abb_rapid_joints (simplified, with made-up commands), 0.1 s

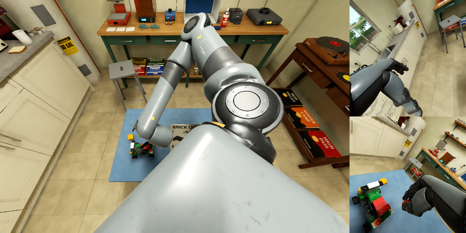R joints 82 59 -112 137 -155 81 -48, 363 -142 149, 6 3 -100, 96 -29 5, 6, tips 16 34 124, 24 57 126, 6 57 125, -14 43 56. L joints -6 54 38 129 65 -97 11, 433 471 413, 1 0 -100, -100 0 -1, 96, tips 17 13 122, 29 -106 123, 6 -107 125, -18 -107 121. Torso joints 744. Base. Head -46 58. Camera 98 -50 724, 37 -39 -85, -72 -69 0
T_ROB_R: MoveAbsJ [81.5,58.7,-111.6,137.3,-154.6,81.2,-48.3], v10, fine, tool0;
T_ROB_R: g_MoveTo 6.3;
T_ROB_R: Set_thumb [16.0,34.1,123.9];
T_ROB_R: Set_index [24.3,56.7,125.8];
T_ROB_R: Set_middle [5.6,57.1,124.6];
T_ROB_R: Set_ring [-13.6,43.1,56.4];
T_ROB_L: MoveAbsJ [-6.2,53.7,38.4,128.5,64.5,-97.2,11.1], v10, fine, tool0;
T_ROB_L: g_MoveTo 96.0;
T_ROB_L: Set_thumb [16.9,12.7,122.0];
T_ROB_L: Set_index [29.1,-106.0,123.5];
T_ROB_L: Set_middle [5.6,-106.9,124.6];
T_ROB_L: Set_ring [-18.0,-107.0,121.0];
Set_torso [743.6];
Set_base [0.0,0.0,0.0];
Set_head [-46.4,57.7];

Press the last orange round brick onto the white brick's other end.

T_ROB_R: MoveAbsJ [78.1,54.9,-112.9,134.7,-159.7,80.2,-47.1], v200, fine, tool0;
T_ROB_R: g_MoveTo 0.0;
T_ROB_R: Set_thumb [20.1,56.2,115.9];
T_ROB_R: Set_index [23.3,43.3,120.5];
T_ROB_R: Set_middle [5.6,49.7,120.3];
T_ROB_R: Set_ring [-13.5,43.2,56.4];
T_ROB_L: MoveAbsJ [-6.2,53.7,38.4,128.5,64.6,-97.2,11.1], v10, fine, tool0;
Set_base [0.1,0.0,0.0];
